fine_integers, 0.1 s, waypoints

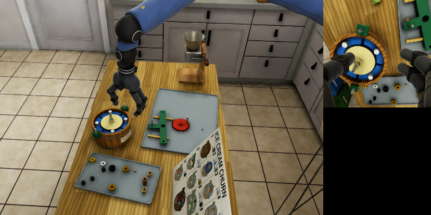R 890 -198 164, 7 -1 -100, -97 22 -7, 82, tips 0 -53 177, 15 52 178, -15 52 178. Base. Camera 581 627 947, 14 -73 -67, -98 -20 1
88953,-19759,16445,-19326,24165,-836,8249,0,-5334,17674,1517,5168,17842,-1517,5163,17840,0,0,0

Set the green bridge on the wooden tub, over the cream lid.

79052,-24148,12491,-23898,20229,69,9495,0,-5934,17662,1517,5827,17822,-1517,5830,17821,-1,0,-4
